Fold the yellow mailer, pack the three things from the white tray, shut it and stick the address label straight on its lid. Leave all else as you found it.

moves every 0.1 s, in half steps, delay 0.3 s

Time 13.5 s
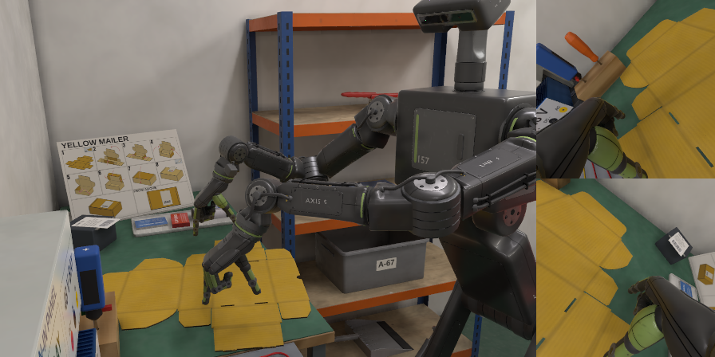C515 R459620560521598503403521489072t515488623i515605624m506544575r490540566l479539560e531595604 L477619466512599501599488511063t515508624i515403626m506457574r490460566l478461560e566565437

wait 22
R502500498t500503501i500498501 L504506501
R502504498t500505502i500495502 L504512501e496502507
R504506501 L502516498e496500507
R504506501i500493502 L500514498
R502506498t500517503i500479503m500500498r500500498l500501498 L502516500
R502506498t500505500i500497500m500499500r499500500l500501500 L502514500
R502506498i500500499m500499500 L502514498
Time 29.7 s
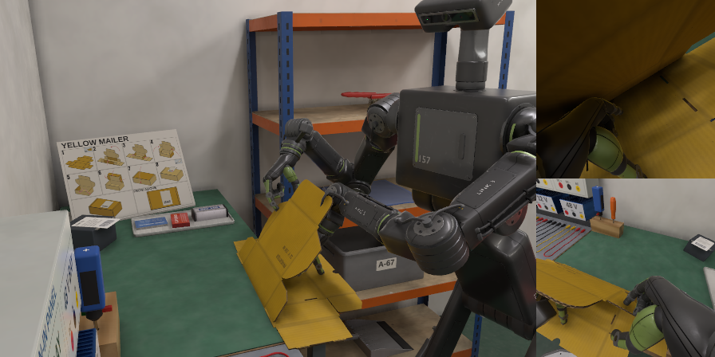C515 R508602553526587459406512467028t515517624i515576625m506543574r490540566l478539559e567605615 L514635515502599515596494527072t515512623i516394624m506457574r490460566l479461560e572586445

hold
Li501506502
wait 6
Li500507502
hold
hold
hold
hold
hold
Li501508502
R498498498i500496499
R472484488510500502500 Li501509502
R436464474521500505500 Li501511503
R415458467527500506500 Li501512503
R407464465527500508500i499500500 Li501514504
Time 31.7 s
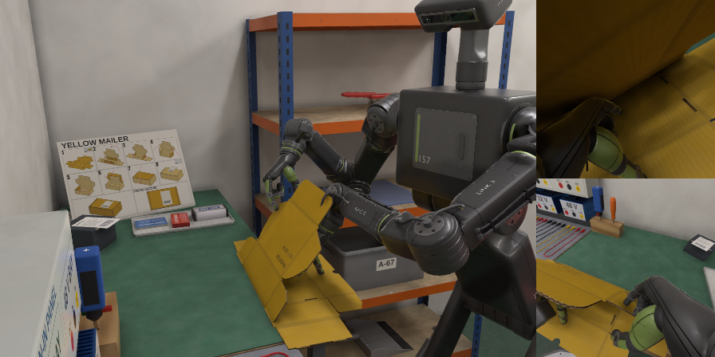C515 R508601553526587459406512467027t515517624i515576625m506543574r490540566l478539559e566605615 L514635515502599515596494527073t515512623i515394623m506457574r490460566l479461560e572586445

R407478467527500508500i500501500e394420489 Li501514504
R408490470525500507500i500501501e409440468
R413486475523502505500i500502501e422460454
R420476483520502504500
R450462495510496508500i500501500
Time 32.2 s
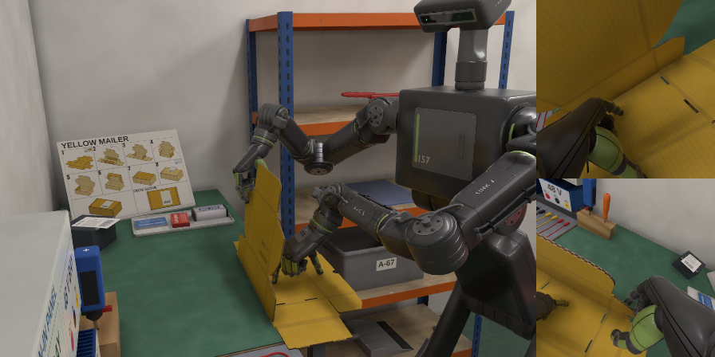C515 R483594545521596483406515469026t515517624i515574625m506543574r490540566l478539559e529582615 L513635515502599515596494527071t515512623i516396624m506457574r490460566l479461560e572585445

R488452510497490512500i500501500 Lt500499500i500513503
R526472514489484514500 L508494500501504494500
R554504508486478517500e556520551 L508470500501508494500t500497501i500515503
R567524502486476519500e573548542 L501462494501516496500
R569528501484476519500e584566529 L496474489498526500500t500497501i499496500e493472476
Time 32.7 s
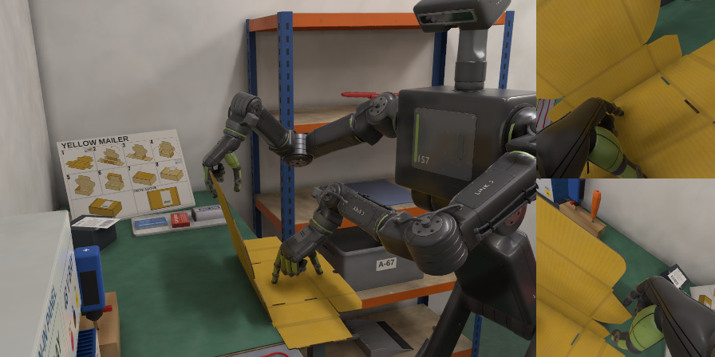C515 R469587544516599494406513468027t515517624i515576626m506543574r490540566l478539559e521576609 L513635515501599515596494527071t515512623i516397625m506457574r490460566l479461560e572585445

R569530501484476519500 L493488486498532502500t500497501i499490498
R569530503484476519500 L493494486500534502500
R569532505484476519500 L493496486500534502500t500496501i500498500
R568532507486476519500i500501500 L494496489497534503500t500488503i500510502m500500498r500500498l500500498
R568532507486474519500 L494498489497534503500t500496500i500503500m500500501r499500500l501500500
